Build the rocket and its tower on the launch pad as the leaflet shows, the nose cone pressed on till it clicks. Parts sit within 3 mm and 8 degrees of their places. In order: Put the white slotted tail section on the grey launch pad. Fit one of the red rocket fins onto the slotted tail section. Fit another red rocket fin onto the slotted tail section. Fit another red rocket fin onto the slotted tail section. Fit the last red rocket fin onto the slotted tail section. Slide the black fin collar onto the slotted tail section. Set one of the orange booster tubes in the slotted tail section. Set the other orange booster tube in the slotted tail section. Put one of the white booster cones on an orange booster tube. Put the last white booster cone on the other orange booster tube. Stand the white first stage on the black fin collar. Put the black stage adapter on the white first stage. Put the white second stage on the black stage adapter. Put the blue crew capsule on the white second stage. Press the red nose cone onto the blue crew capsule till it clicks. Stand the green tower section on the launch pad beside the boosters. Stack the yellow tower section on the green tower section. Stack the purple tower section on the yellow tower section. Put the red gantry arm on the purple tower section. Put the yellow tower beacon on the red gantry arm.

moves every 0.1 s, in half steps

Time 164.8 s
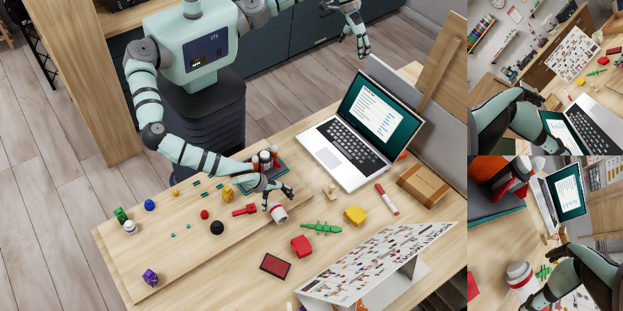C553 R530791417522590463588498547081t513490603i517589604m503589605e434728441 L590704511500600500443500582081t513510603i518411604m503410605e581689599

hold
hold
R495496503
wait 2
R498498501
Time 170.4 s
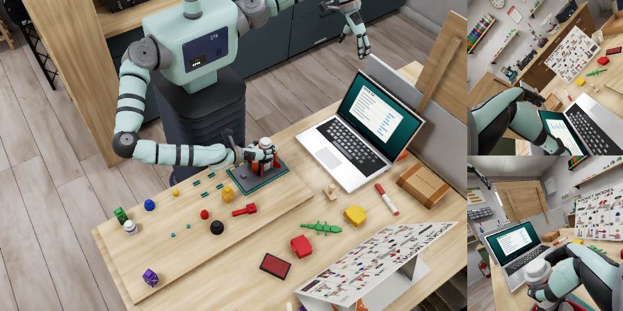C553 R521773465544544578588497452042t513513605i517567605m503567605e410737441 L590704511500600500443500582081t513510603i518411604m503410605e581688599

R496504499499500496500
R496504499
R498506501
R499506502
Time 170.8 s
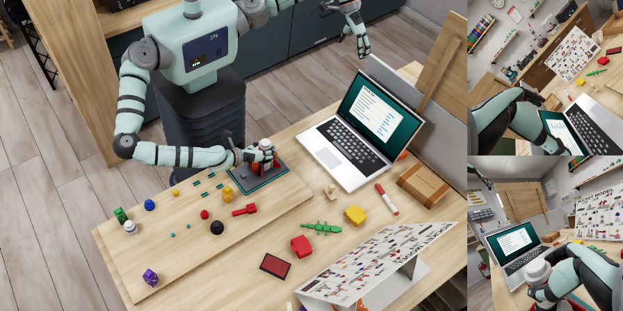C553 R520775465544544578588496452042t513513605i517567605m503567605e409741442 L590704511500600500443500582081t513510603i518411604m503410605e581688599

R498506501
R498506501
R498506501
R498506501
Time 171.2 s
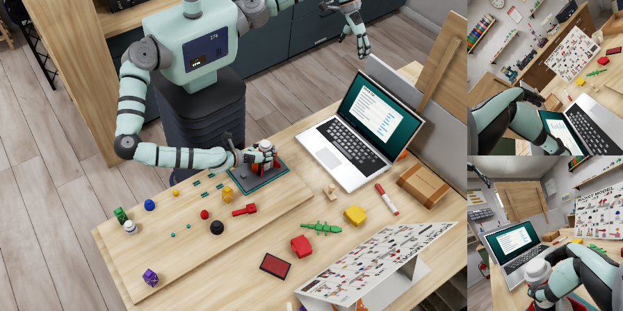C553 R520777465544544578588496452042t513513605i517567605m503567605e409742443 L590704511500600500443500582081t513510603i518411604m503410605e581688599

R498504501
hold
R498498501
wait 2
R498496501t501514498i500491499m500494499
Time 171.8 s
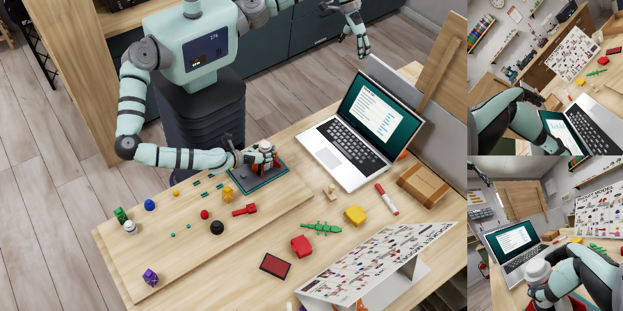C553 R520778465544544578588496452042t513513605i517567605m503567605e409743443 L590704511500600500443500582081t513510603i518411604m503410605e581688599

Rt500505500i500497500m500498500
R498496501t500499500i500501500m500501500
Rt500499500
R498496501t500499500i500502500m500502500
Rt500498500i500502500m500503500
